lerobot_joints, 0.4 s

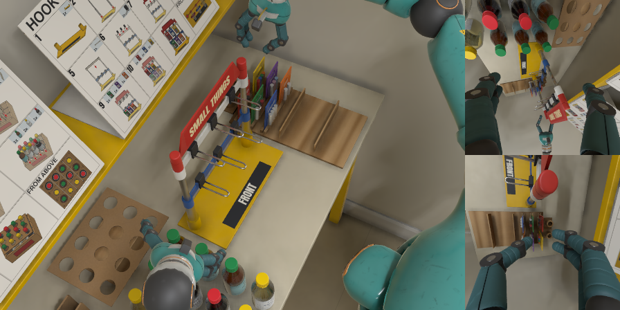R joints 97 75 -71 68 102 -88 11, 578 -392 315, 23 11 -97, 97 8 24, 30, tips 0 -24 146, 12 23 146, -12 23 146. L joints 88 72 -60 116 -84 57 67, 481 94 303, 36 -54 -76, 93 12 35, 126, tips 0 75 145, 12 -74 147, -12 -74 147. Torso joints 481. Base. Camera 171 353 1208, 30 -44 -85, -88 -48 -6
{"right_j1.pos": 97.0, "right_j2.pos": 74.8, "right_j3.pos": -71.2, "right_j4.pos": 68.4, "right_j5.pos": 102.2, "right_j6.pos": -87.5, "right_j7.pos": 11.3, "right_grip.pos": 24, "right_thumb_x.pos": 0.0, "right_thumb_y.pos": -24.1, "right_thumb_z.pos": 145.5, "right_index_x.pos": 11.5, "right_index_y.pos": 23.0, "right_index_z.pos": 146.2, "right_middle_x.pos": -11.5, "right_middle_y.pos": 23.1, "right_middle_z.pos": 146.2, "left_j1.pos": 87.8, "left_j2.pos": 72.5, "left_j3.pos": -60.1, "left_j4.pos": 116.2, "left_j5.pos": -84.4, "left_j6.pos": 56.7, "left_j7.pos": 67.0, "left_grip.pos": 100, "left_thumb_x.pos": 0.0, "left_thumb_y.pos": 75.1, "left_thumb_z.pos": 145.4, "left_index_x.pos": 11.5, "left_index_y.pos": -74.0, "left_index_z.pos": 146.6, "left_middle_x.pos": -11.5, "left_middle_y.pos": -74.0, "left_middle_z.pos": 146.6, "t1.pos": 481.5, "forward.pos": 0.0, "left.pos": 0.0, "turn_left.pos": 0.0}

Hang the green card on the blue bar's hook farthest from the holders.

{"right_j1.pos": 86.5, "right_j2.pos": 75.0, "right_j3.pos": -72.5, "right_j4.pos": 70.0, "right_j5.pos": 100.3, "right_j6.pos": -76.9, "right_j7.pos": 11.9, "right_grip.pos": 24, "right_thumb_x.pos": 0.0, "right_thumb_y.pos": -24.1, "right_thumb_z.pos": 145.6, "right_index_x.pos": 11.5, "right_index_y.pos": 22.5, "right_index_z.pos": 146.1, "right_middle_x.pos": -11.5, "right_middle_y.pos": 23.5, "right_middle_z.pos": 146.2, "left_j1.pos": 87.6, "left_j2.pos": 72.3, "left_j3.pos": -60.2, "left_j4.pos": 116.0, "left_j5.pos": -84.4, "left_j6.pos": 56.7, "left_j7.pos": 66.9, "left_grip.pos": 100, "left_thumb_x.pos": 0.0, "left_thumb_y.pos": 75.1, "left_thumb_z.pos": 145.4, "left_index_x.pos": 11.5, "left_index_y.pos": -74.0, "left_index_z.pos": 146.6, "left_middle_x.pos": -11.5, "left_middle_y.pos": -74.0, "left_middle_z.pos": 146.6, "t1.pos": 482.1, "forward.pos": 0.2, "left.pos": 0.0, "turn_left.pos": 0.0}
